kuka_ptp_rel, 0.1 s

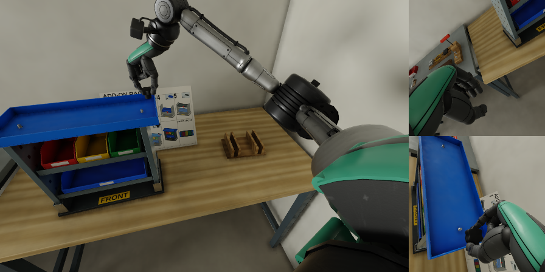R joints 78 40 -50 82 74 -82 1, 588 -184 406, -2 0 -100, 84 54 -1, 18, tips 15 24 124, 15 69 125, 7 45 62, -10 42 56, -22 42 51. L joints -6 57 31 115 69 -86 -5, 404 435 301, -3 2 -100, -98 22 4, 22, tips 15 -28 125, 22 -65 125, 4 -65 125, -13 -65 121, -28 -67 109. Torso joints 365. Base. Head -34 38. Camera 83 -48 634, 64 -44 -63, -56 -83 1

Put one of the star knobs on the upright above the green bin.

R: PTP_REL {A1 -0.48, A2 -1.16, A3 0.07, A4 -1.80, A5 0.83, A6 0.85, A7 -2.95}
R: GRIP(2.7)
L: PTP_REL {A1 -0.05, A2 -0.04, A3 0.07, A4 0.09, A5 -0.01, A6 -0.04, A7 0.02}
L: GRIP(21.2)
